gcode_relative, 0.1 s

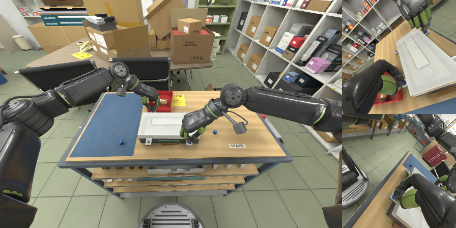R 366 -80 83, 0 1 -100, -13 99 1, 0, tips 15 44 122, 23 54 125, 6 52 122, -10 40 61, -21 40 55. L 536 93 84, -1 -1 -100, -12 99 0, 0, tips 15 -43 122, 23 -54 125, 6 -54 123, -10 -41 60, -21 -40 54. Base. Head 0 46. Camera 103 -1 499, 69 0 -72, 0 -100 0

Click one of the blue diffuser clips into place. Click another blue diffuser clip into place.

T1 G91 G1 X-0.3 Y0.0 Z0.2 A0.0 B0.0 C0.0 S13.0
T1 M100 (thumb) -0.5 -5.9 0.8
T1 M100 (index) 0.5 3.7 0.6
T1 M100 (middle) 0.0 3.6 0.6
T1 M100 (ring) 0.0 0.0 1.0
T2 G91 G1 X-0.7 Y0.3 Z0.9 A0.0 B0.0 C0.0 S15.5
T2 M100 (thumb) 0.2 3.6 -0.1
T2 M100 (index) 0.1 -3.2 -0.3
T2 M100 (middle) 0.0 -2.4 0.1
T2 M100 (little) 0.4 1.0 1.3
